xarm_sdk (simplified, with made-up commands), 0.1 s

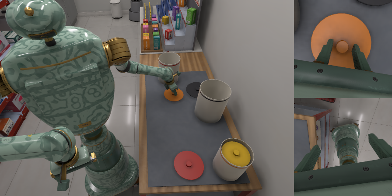R 409 -40 348, 0 0 -100, 0 -100 0, 110. L -75 629 37, 1 33 -94, 100 -3 0, 44. Base. Camera 735 101 982, -64 25 -72, 39 92 -4
right.set_servo_cartesian([408.5, -40.0, 347.6, 180.0, 0.0, 0.0])
right.set_gripper_position(850)
left.set_servo_cartesian([-75.4, 628.8, 36.9, 179.9, -19.5, 88.3])
left.set_gripper_position(336)
base.move(0.0, 0.0, 0.0)

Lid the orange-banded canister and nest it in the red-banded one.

right.set_servo_cartesian([408.7, -39.9, 347.6, 180.0, 0.1, -0.1])
left.set_servo_cartesian([-75.3, 628.9, 29.6, 180.0, -19.6, 88.2])
